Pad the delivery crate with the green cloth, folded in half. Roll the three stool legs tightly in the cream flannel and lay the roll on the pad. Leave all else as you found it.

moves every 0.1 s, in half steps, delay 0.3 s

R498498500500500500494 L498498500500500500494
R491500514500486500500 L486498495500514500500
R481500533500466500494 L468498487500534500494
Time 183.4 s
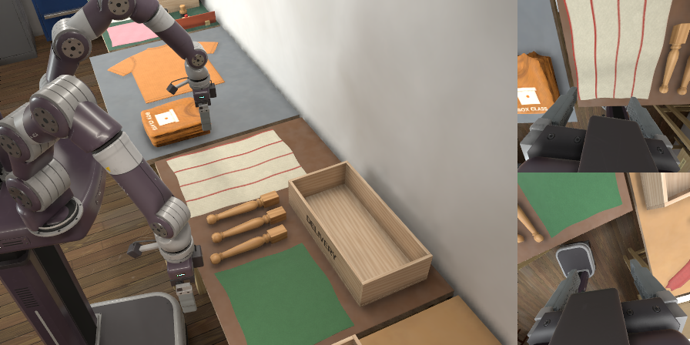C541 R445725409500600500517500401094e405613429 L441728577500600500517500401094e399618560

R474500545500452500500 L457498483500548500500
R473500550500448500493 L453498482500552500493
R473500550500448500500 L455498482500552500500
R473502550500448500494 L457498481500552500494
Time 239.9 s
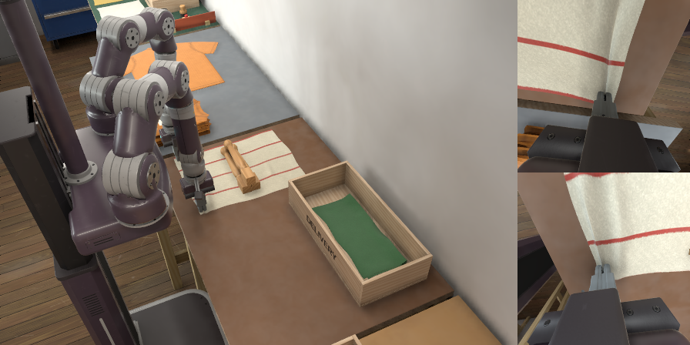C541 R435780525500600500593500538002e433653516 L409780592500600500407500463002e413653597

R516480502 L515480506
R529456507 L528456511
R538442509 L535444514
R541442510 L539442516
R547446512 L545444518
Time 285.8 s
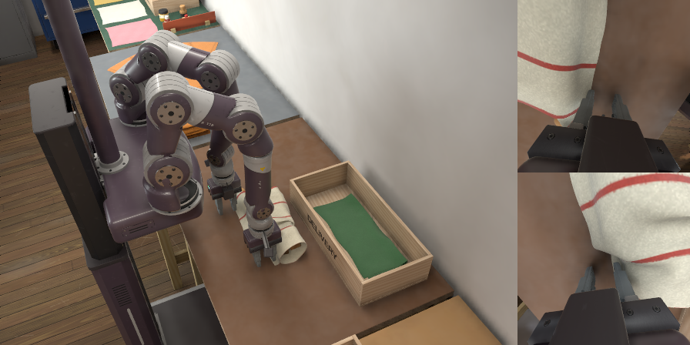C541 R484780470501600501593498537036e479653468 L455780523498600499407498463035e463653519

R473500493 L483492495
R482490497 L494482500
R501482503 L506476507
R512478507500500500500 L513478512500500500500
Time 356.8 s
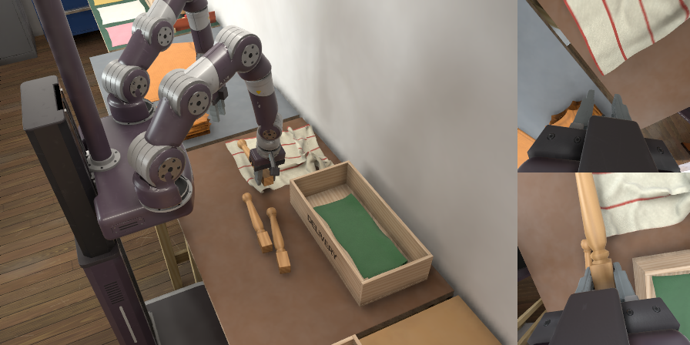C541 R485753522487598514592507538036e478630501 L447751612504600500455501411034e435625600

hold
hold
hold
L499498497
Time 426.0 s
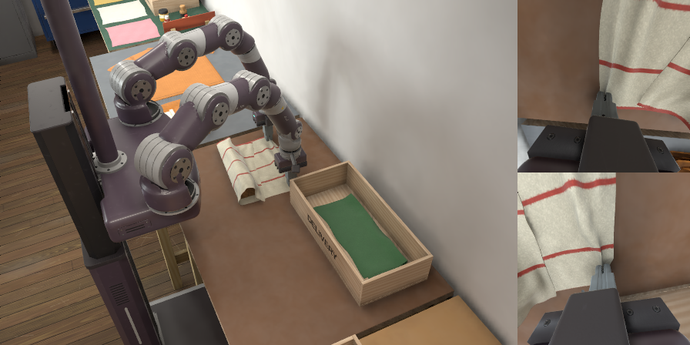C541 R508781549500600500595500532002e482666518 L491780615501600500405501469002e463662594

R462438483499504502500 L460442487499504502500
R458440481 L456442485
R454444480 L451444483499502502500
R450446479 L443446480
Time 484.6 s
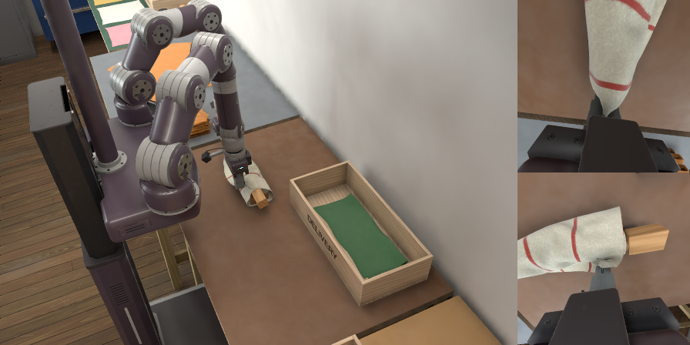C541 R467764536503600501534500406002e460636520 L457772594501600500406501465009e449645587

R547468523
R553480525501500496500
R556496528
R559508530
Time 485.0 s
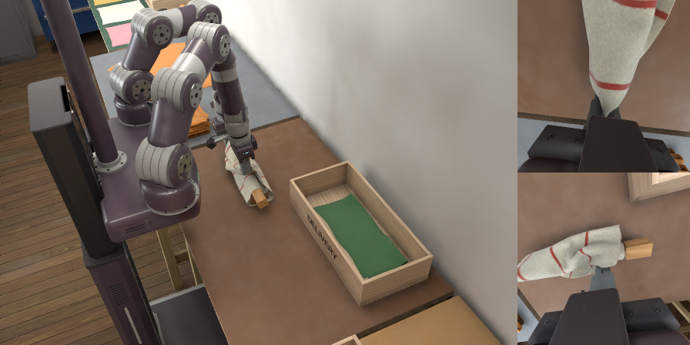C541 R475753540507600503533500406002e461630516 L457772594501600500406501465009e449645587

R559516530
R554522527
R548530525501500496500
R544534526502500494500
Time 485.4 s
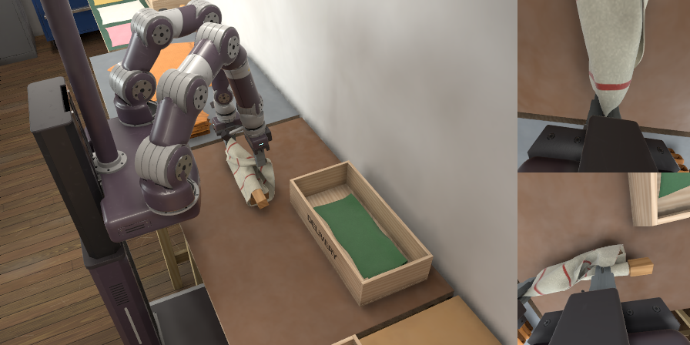C541 R488754547507600503534500406002e468635517 L457772594501600500406501465009e449645587

R539538526502502494500
R537540525504500495500
R534540524504500495500
R530538522502500494500
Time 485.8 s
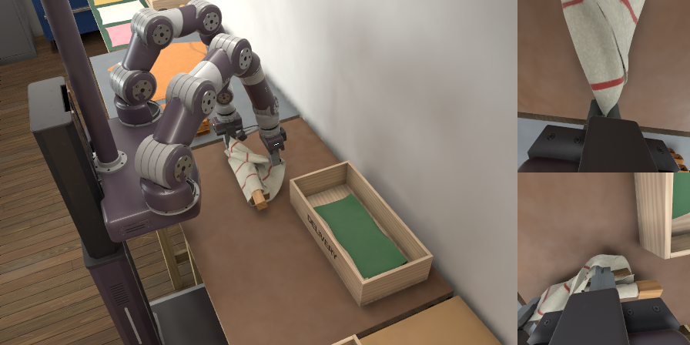C541 R498761553509600503533500406002e473645520 L457772594501600500406501465009e449645587

R526536521
R521536519503500497500
R519536518
R519532516
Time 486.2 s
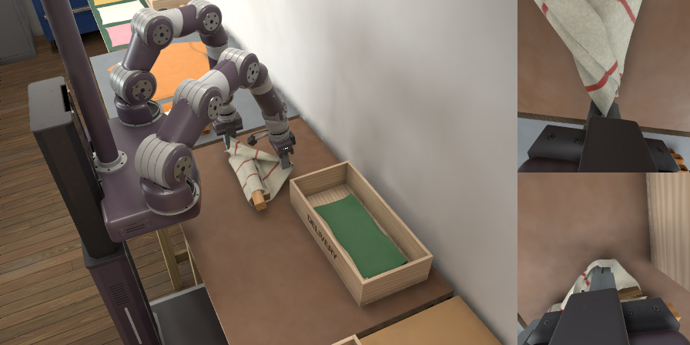C541 R505769559512599504533500406002e476656523 L457772594501600500406501465009e449645587

R512520509
R504506501501500496500
hold
hold
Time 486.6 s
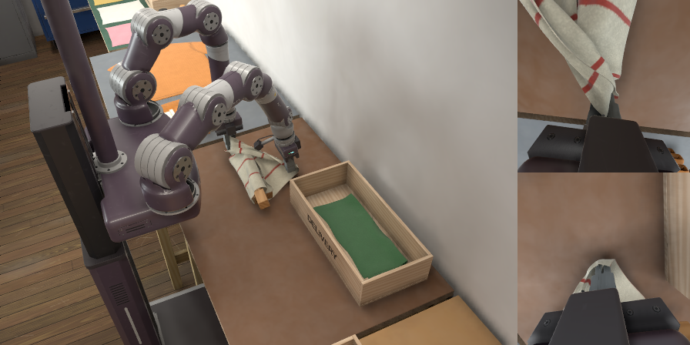C541 R509777562512599504533500406002e478665524 L457772594501600500406501465009e449645587

hold
hold
hold
hold
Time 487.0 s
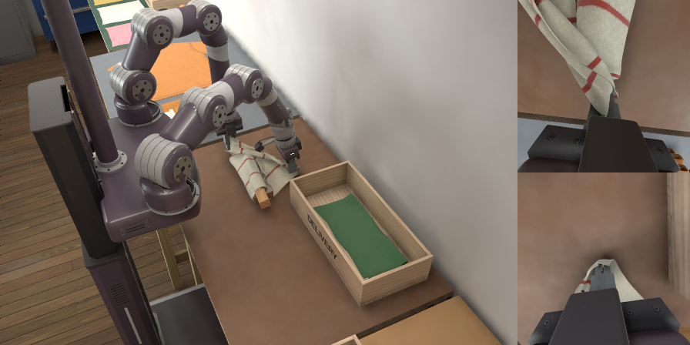C541 R509777563513599505534500406002e478665524 L457772594501600500406501465009e449645587

hold
hold
hold
hold
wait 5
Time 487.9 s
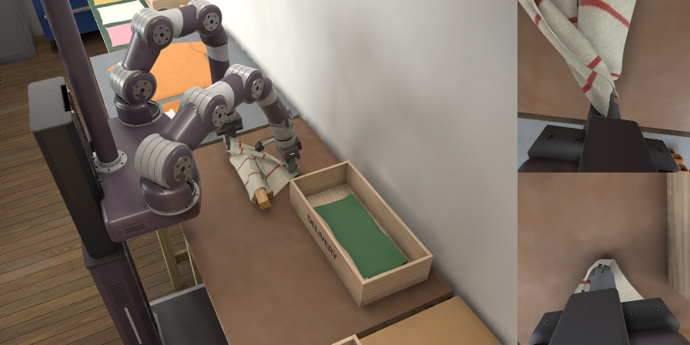C541 R510777563513599505534500406002e478665524 L457772594501600500406501465009e449645587

L497506503500500500495
L495514507
L494516510
L492516510501500498510
L496510505
L497504501500500500509
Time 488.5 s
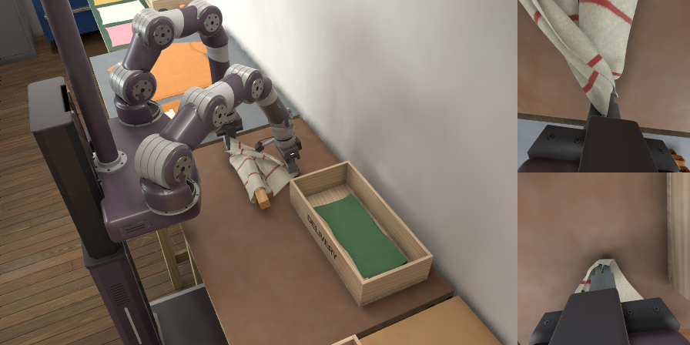C541 R510777563513599505534500406002e478665524 L456774595500600500406500465009e449648589

hold
L499498497502500501512
hold
L499498497500500500511
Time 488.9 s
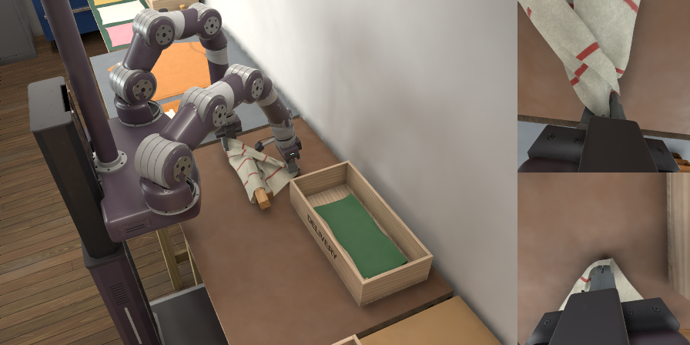C541 R510777563513599505533500406002e478665524 L456777597501600500406500465021e449650590

hold
L498498499500500500506
L498490499
Re498508495 L498480499
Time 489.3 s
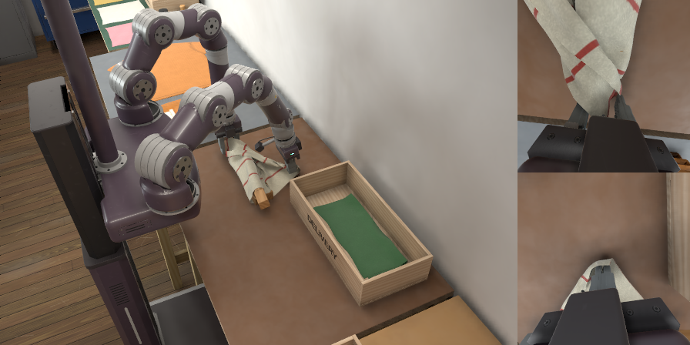C541 R510777563513599505533500406002e478665524 L456777597500600500406501465044e449650590

L499468502
L500460506500500500494
L498454510
L498454510500498500491
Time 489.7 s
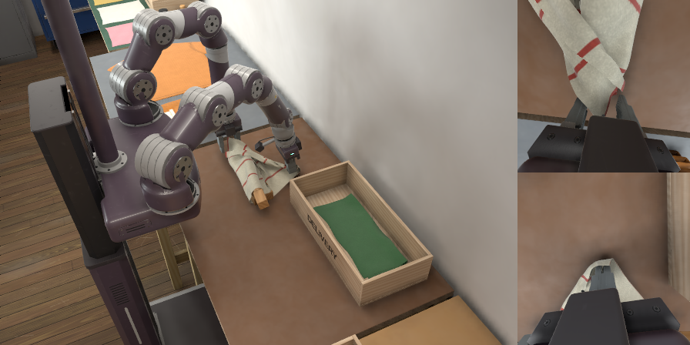C541 R510777563513599505533500406002e477666523 L456774597500600500406501465050e448646590

L499460508
L498470506
L498476506499500502500
L498476506
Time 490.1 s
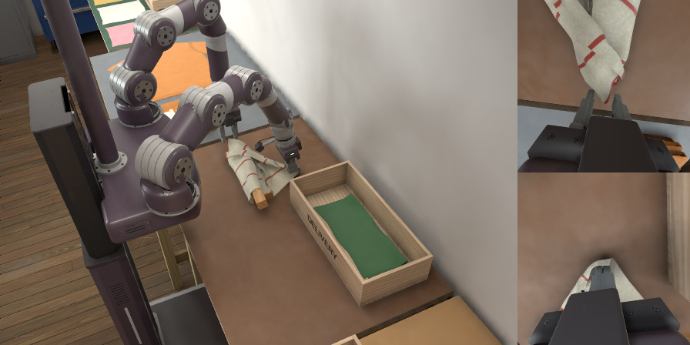C541 R510777563513599505533500406002e477666523 L456764600501600501407501464035e449637592

L497480503500498500500
hold
hold
hold
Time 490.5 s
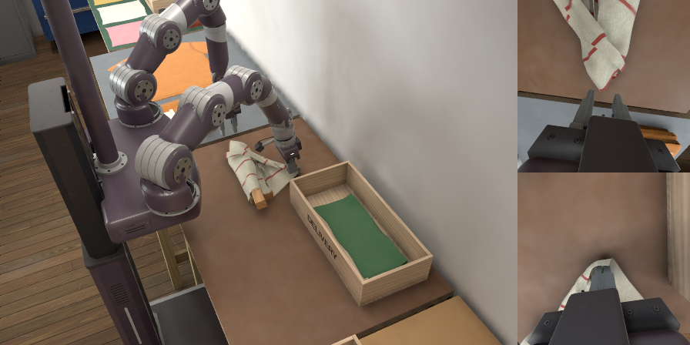C541 R510777563513599505533500406002e477666523 L456759601500600501407500464035e449632594

hold
hold
hold
hold
hold
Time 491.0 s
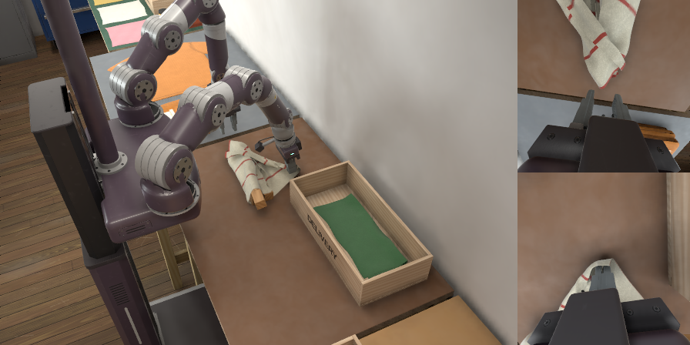C541 R510777563513599505533500406002e477666523 L456758602500600501407501463035e449632594

L491498490503500499507
L484500481
L480500475
L477498472500500500515
L471500465
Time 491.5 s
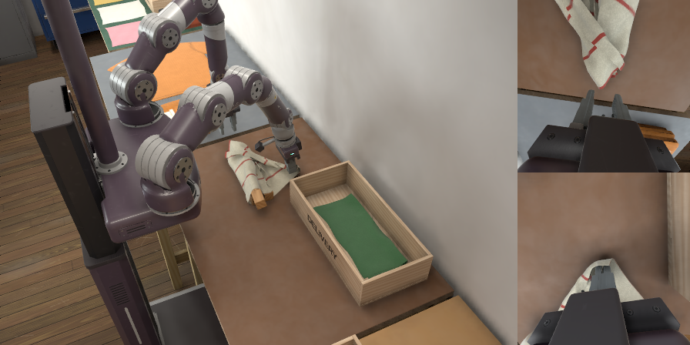C541 R510777563513599505533500406002e477666523 L455758600501600501407501464035e446632591

L467502459
L473500466
L484500481
hold
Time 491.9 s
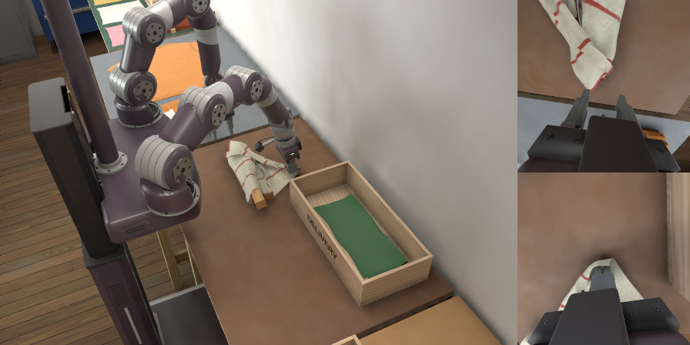C541 R510777563513599505533500406002e477666523 L449759594501600502407502463050e441632585

hold
hold
hold
hold
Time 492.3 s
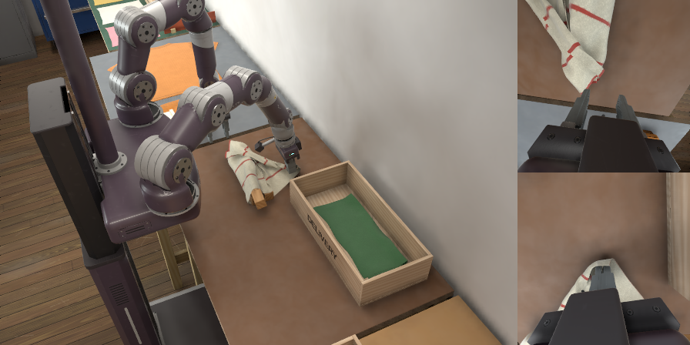C541 R510777563513599505533500406002e477666523 L448759592501600501407501464050e439632583

hold
hold
hold
hold
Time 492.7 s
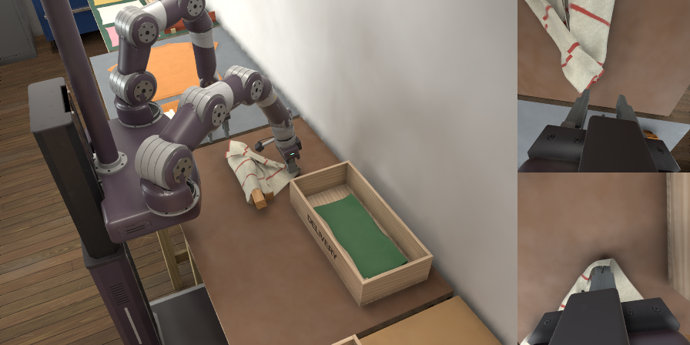C541 R510777563513599505533500406002e477666523 L447759592501600501407501464050e439632583

hold
L505504491500478500500
L510510487500456500500
L512512485500450500500
L512512485501450498500
L513512484501450498500
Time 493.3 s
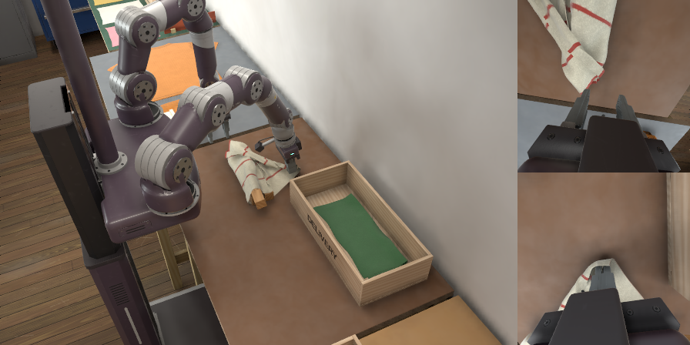C541 R510777563513599505533500406002e477666523 L448760591501600501412501453050e440634582

L510512485500450500500
L510514487498454499500
L510516487499460497500
L505522491501474498500
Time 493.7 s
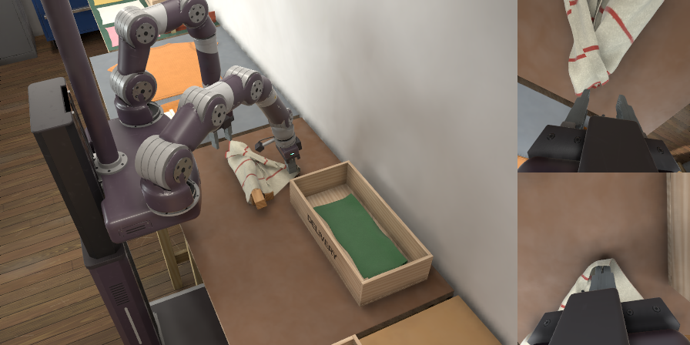C541 R510777563513599505533500406002e477666523 L451763588501600502435502424050e442637579

L500528494500488500500
L498530495
L499528497500500500490
L500516500
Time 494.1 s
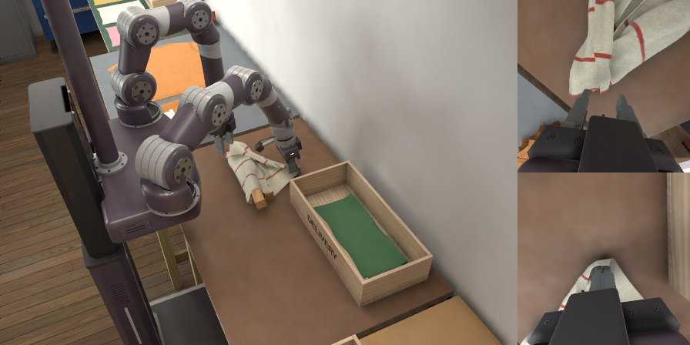C541 R510777563513599505533500406002e477666523 L453767586501600501457501410050e443642578

L499504497
L499498497
L499498497503500499490
hold
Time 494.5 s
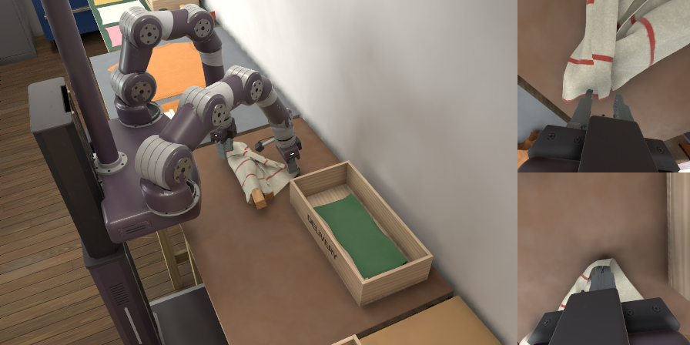C541 R510777563513599505533500406002e477666523 L453773586500600501457501410040e444646579

L499498497500500500490
hold
L498498499500502500490
hold
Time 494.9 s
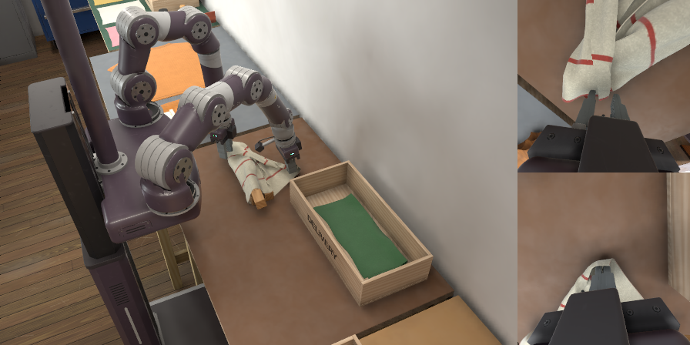C541 R510777563513599505533500406002e477666523 L453773586501600502457502410020e443646577

L499498497
hold
L499498497500498500495
L499498497500500500495
